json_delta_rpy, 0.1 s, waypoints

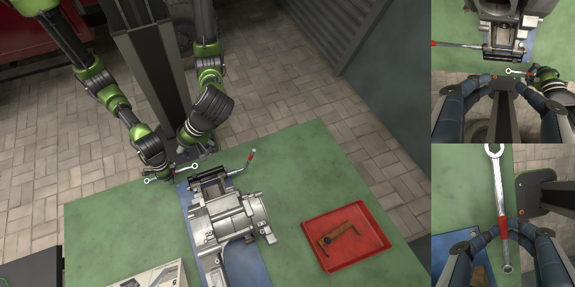R 438 -87 820, -20 6 -98, -98 5 20, 8, tips 0 -12 144, 12 13 145, -12 13 146. L 492 50 1054, 0 0 -100, -1 -100 0, 40, tips 0 29 146, 12 -28 147, -12 -28 147. Base. Camera 784 42 1682, -43 10 -90, 33 94 -5

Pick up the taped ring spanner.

{"right": {"position": {"x": -2.4, "y": -1.1, "z": 21.3}, "rotation": {"roll": 6.5, "pitch": 13.8, "yaw": -3.5}, "grip": 0.00, "thumb": {"thumb_x": 0.0, "thumb_y": 8.7, "thumb_z": -3.5}, "index": {"index_x": 0.0, "index_y": -6.7, "index_z": -2.7}, "middle": {"middle_x": 0.0, "middle_y": -7.0, "middle_z": -2.7}}, "left": {"position": {"x": 0.4, "y": 0.2, "z": 0.3}, "rotation": {"roll": -0.2, "pitch": 0.8, "yaw": 0.0}, "thumb": {"thumb_x": 0.0, "thumb_y": -0.2, "thumb_z": -0.5}, "index": {"index_x": 0.0, "index_y": 0.4, "index_z": -0.3}, "middle": {"middle_x": 0.0, "middle_y": 0.4, "middle_z": -0.2}}}
